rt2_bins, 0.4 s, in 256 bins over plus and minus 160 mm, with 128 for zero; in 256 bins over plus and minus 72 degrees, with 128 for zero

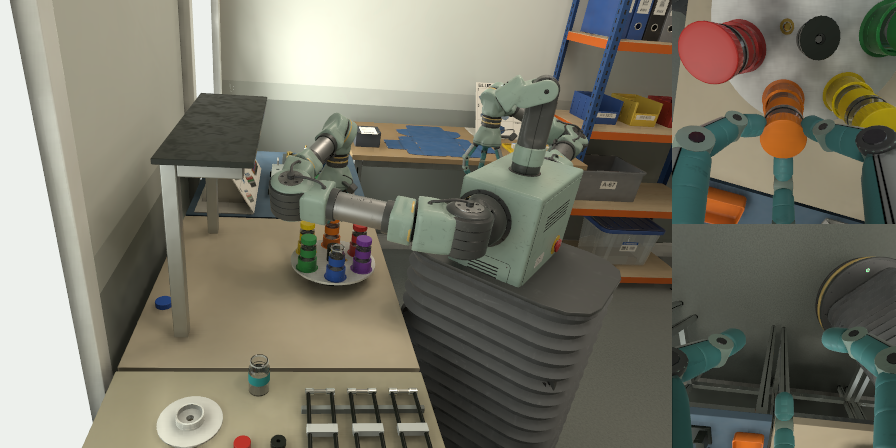R 294 -428 1007, 0 0 -100, -40 92 0, 73, tips 0 -44 146, 39 22 146, -38 22 146. L 464 116 953, 0 0 -100, -14 99 0, 32, tips 0 25 146, 22 -12 145, -19 -11 145. Base. Camera -309 1082 1539, 55 -71 -44, -76 -64 7

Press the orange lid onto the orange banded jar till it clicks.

0 128 128 128 128 128 128 124 128 128 128 128 128 128 128 128 128 128 128 129 128 128 128 225 129 128 128 128 127 129 128 129 129 128 128 128
